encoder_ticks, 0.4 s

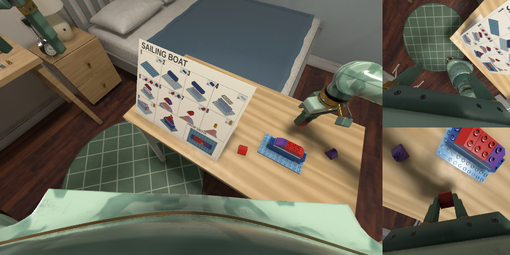R joints 71 69 -79 101 104 -93 47, 443 -419 78, 0 -1 -100, -22 97 -1, 31. L joints 133 68 -102 109 157 -131 90, 415 329 379, 0 0 -100, 0 -100 0, 110. Torso joints 282. Base. Camera 139 -21 561, 47 4 -88, 5 -100 -2
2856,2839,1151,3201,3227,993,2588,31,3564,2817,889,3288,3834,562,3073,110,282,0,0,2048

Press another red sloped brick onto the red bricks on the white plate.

2824,2921,1167,3394,3219,973,2312,1,3565,2817,889,3289,3834,562,3073,110,282,0,0,2048
